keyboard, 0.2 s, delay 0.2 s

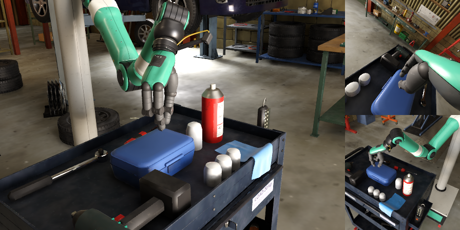R -33 334 800, 3 100 -6, -46 -4 -89, 3, tips 20 41 152, 26 75 156, 9 54 92. Camera 1476, -1 37 93, 100 3 0

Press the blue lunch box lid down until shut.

> a1 r8 w1 z18 thumb 0 -3 1 index -1 4 1
